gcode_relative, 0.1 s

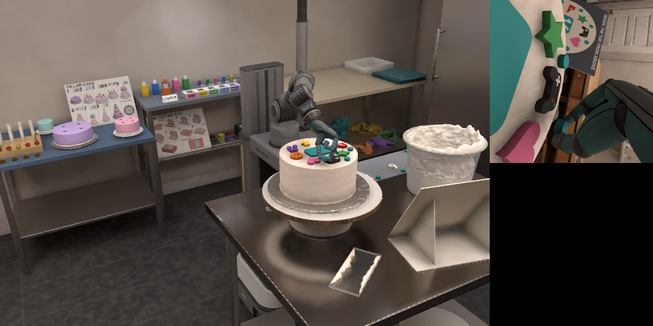R 679 -208 292, 47 -47 -75, 70 71 -1, 6, tips 13 25 105, 13 52 106, 6 37 55. Base. Camera 1787 -978 895, -83 37 -42, 43 90 -4

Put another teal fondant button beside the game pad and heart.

G91 G1 X0.1 Y-0.3 Z-3.3 A0.0 B0.0 C0.0 S0.0
M100 (thumb) 0.6 -1.8 0.1
